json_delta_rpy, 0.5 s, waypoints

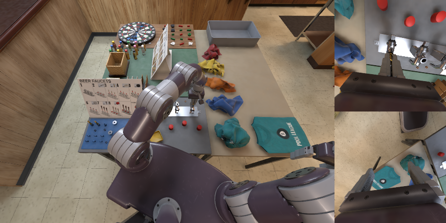R 323 -434 360, 0 0 -100, 0 100 0, 94. L 554 84 138, 1 0 -100, -41 91 0, 8. Base. Head 25 60. Camera 4 26 921, 45 21 -87, 42 -91 0

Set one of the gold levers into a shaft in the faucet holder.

{"right": {"position": {"x": 0.0, "y": -0.6, "z": -0.3}}, "left": {"position": {"x": 0.0, "y": 0.0, "z": -12.0}, "rotation": {"roll": 0.4, "pitch": 0.2, "yaw": 0.2}, "grip": 0.07}, "base": {"forward": 0.2, "left": -0.2, "turn_left": 0.0}}
